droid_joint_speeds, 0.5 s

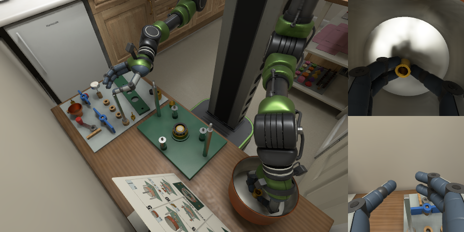R joints -15 -16 109 67 -27 28, 572 -82 1008, 98 -1 -17, -1 -100 0, 31, tips 0 -24 145, 12 23 147, -12 23 147. L joints 23 0 100 -24 -68 -141, 470 431 863, 0 0 -100, 51 86 0, 12, tips 0 13 142, 12 -16 145, -12 -16 145. Torso joints 695. Base. Camera 725 387 1429, -39 -46 -80, -72 70 -4

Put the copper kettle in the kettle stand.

[0.00, 0.00, 0.00, 0.00, 0.00, 0.00, 0.76, 0.000, 0.000, 0.000, 0.000, 0.000, 0.000, 0.000, 0.000, 0.000, -0.19, 0.12, 0.57, -0.09, -0.70, -0.12, 1.00, 0.000, 0.000, 0.002, 0.000, 0.000, 0.000, 0.000, 0.000, 0.000, 0.000, 0.000, 0.000, 0.000]
